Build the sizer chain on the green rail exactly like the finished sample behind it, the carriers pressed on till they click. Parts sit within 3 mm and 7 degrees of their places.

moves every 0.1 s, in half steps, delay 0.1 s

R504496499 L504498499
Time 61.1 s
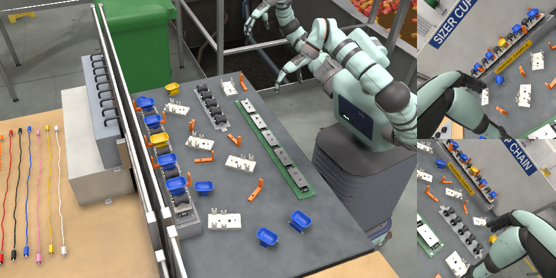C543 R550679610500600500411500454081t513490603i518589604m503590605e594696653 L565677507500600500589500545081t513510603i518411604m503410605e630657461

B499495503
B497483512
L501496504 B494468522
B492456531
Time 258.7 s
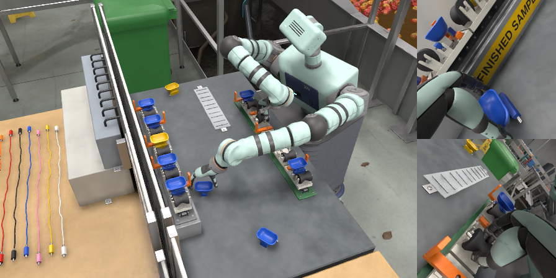C543 R553745546501600501465500594021t513523604i518555605m504557605e521680578 L491754463500600500600500503077t512506605i517416605m503416605e586700480

R501502503
hold
hold
hold
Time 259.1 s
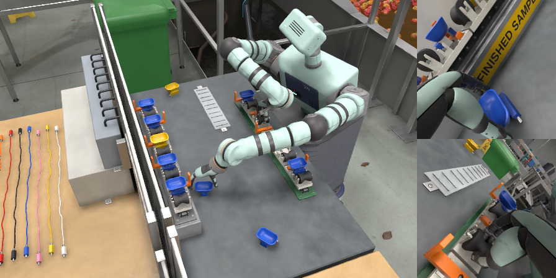C543 R553746547501600501465500594021t513523604i518555605m504557605e521680577 L491754463500600500600500503077t512506605i517416605m503416605e586700480

hold
L504496506
R503496503
hold
L503496503
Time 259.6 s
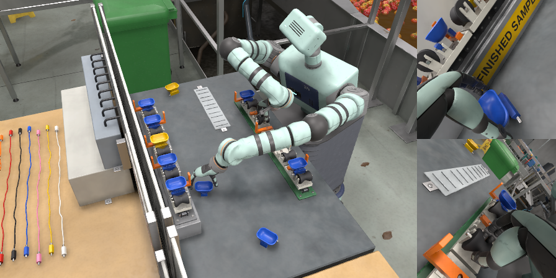C543 R554746547501600501465500594021t513523604i518555605m504557605e521680577 L492754464500600500600500503077t512506605i517416605m503416605e586700480

hold
hold
R503496503t501509498i500495499m500497499 Lt500496500i500505500m500505500
R503494503t501500500i500499500m500499500
Rt500499500i500501500m500501500 Lt500496500m500505500
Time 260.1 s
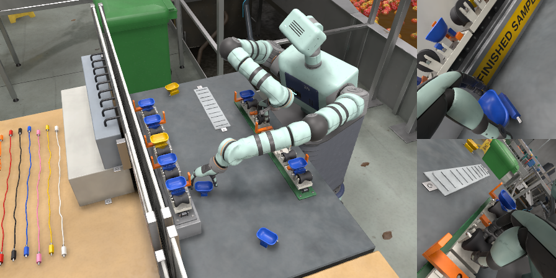C543 R554746547501600501465500594023t514521605i518556605m504558605e521680577 L491754464500600500600500503069t512502605i517421606m503420605e586700480

Rt499499500i500502500m500502500 Lt500497500i500504500m500505500
Rt499499500i500502500m500503500 Lt500497500i500504500m500505500
R501494503t499498500i500503500m500503500 L503498503t500497500i500504500m500505500
R501474503t499491500i500508500m500508500 Lt500502500i501504500m500500499
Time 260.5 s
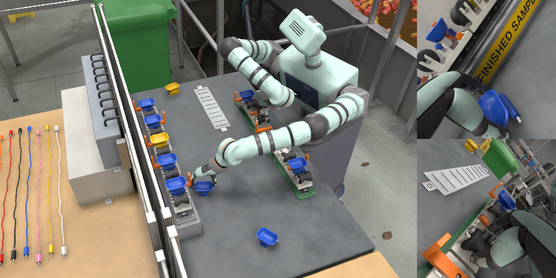C543 R554745547501600501465500594027t513520605i518558605m504561605e521680578 L491754464500600500600500503063t513500605i517424605m504425605e586700480

R498452506t500486500i500514500m500512500 Li501504500m500499500
R477444523500498500500t500486500i500513500m500512500 Lt500497500i500501500m500501500
R451452542502496501500 Lt501486501i499504500m500505500
R433474555500496500500 Lt501478500i499510500m500507499
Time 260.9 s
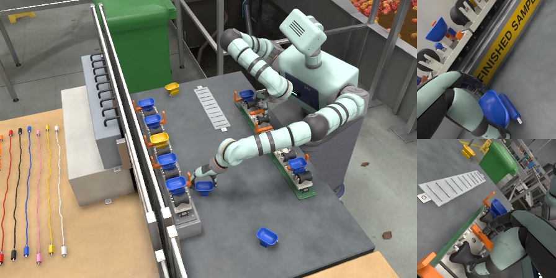C543 R547735552501600501463500593056t513505605i518573605m504574606e520671586 L492754464500600500600500503060t513499605i517426605m503425605e586700480

R424494562500494500500t500499500 Lt501478499i500513500m500507499
R421504565502494501500i500501500 Lm500508499
R421506565502494501500 L503490503i500514499m500509499
R424508564501494503500 L507468505
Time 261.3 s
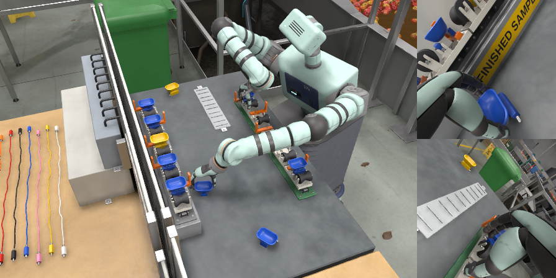C543 R531736564501600501460500592057t513504605i518574605m504574605e512669604 L491753464500600500600500503059t513497605i518426605m503425605e586700480

R424508564501494503500 L510442508500506500500
R423506566499494502500 L528432517500526500500
R421506565499494502500 L548438526500546500500
R422506563501494503500 L557456529500558500500
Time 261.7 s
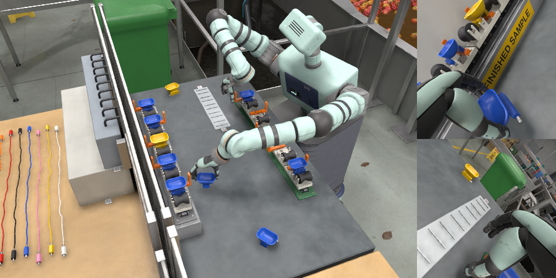C543 R512738580501600500455500590057t513505605i518574605m504574605e508669623 L498740468500600500598500479059t513498605i518427605m503426605e591694477

R422506561502494501500 L561476531500562500500
R422508563501494503500 L563486531501564498500
R422508563501494503500 L562486533501564498500
R421506565501494503500e497530567 L562484533503562499500
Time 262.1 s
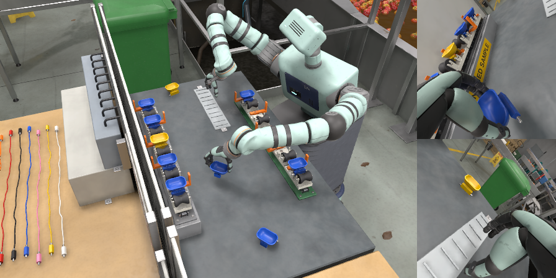C543 R496740591501600500452500588057t513505605i518574605m504574605e508671640 L509737473500600499581500441059t513498605i518427605m503426605e599693472

R421506565501494503500e496536564 L562484533503562499500
R422508563501494503500e498540559 L560486533501564498500
R420506562501494503500 L562486533501564498500
R421506565501494503500 L562486533501564498500
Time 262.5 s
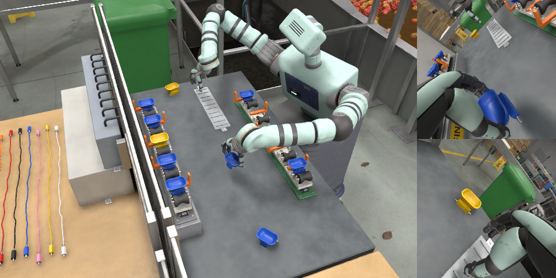C543 R479742605501600500448500586057t513505605i518574605m504574605e508679655 L522735480500600499545500411059t513498605i518427605m503426605e603692470

R422504563501494503500e503534544 L560484533501564498500
R421506565501494503500 L562484533501562498500
R424506564501494503500 L562486533501562498500
R439504550 L563486531501564498500
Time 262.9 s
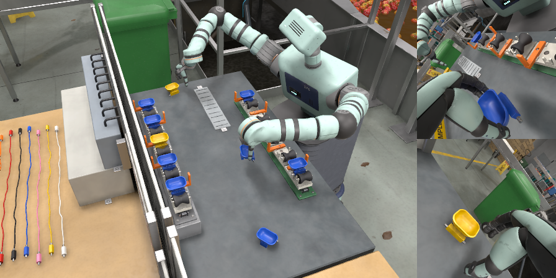C543 R462743619501600500445501583057t513505605i518574605m504574605e510686664 L535732487500600499500499400059t513498605i518427605m503426605e605689470

R457502536501498504500 L561486531501564498500
R478498520 L561486531501562498500
R494496506499498502500 L563486531501562498500
R502496501 L563484531501564498500
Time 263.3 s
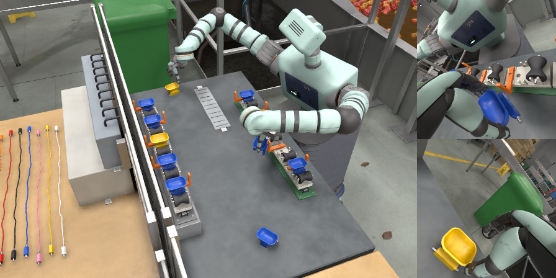C543 R455744624500600500443500582057t513505605i518574605m504574605e511688666 L548729494500600499454499411059t513498605i518427605m503426605e607684471

L562484533501564498500e503470514
L562486533501562498500e507466515
L561490531501562498500
L559508530500560500500
